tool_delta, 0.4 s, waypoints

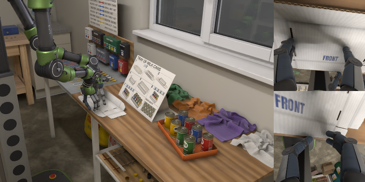R -257 815 1543, 21 96 -16, 79 -27 -56, 35, tips 0 -27 145, 12 26 147, -12 26 147. L -236 823 1690, 1 100 2, 57 1 -82, 126, tips 0 75 146, 12 -74 147, -12 -75 146. Base. Camera 1638, 1 41 91, 100 -1 0

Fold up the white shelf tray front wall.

R513508486499501501501t500499501i500500500m500500500 L488495520504498500491t500477507i500509503m500515505 B500500500
